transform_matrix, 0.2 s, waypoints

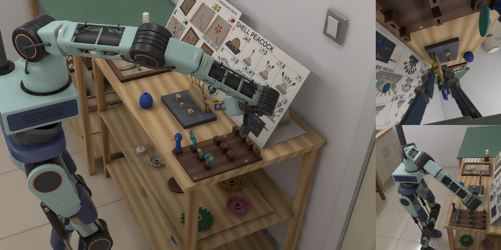R 540 -172 126, 1 81 -58, -100 2 0, 20. Base. Camera -171 -1305 1066, 37 70 -61, 89 -45 2
matrix: -0.013 -1.000 0.011 0.540 -0.581 0.017 0.814 -0.172 -0.814 0.004 -0.581 0.126; gripper: 0.020
base: 0.000 0.000 0.000

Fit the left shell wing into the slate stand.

matrix: -0.014 -1.000 0.003 0.519 -0.699 0.012 0.715 -0.180 -0.715 0.008 -0.699 0.127
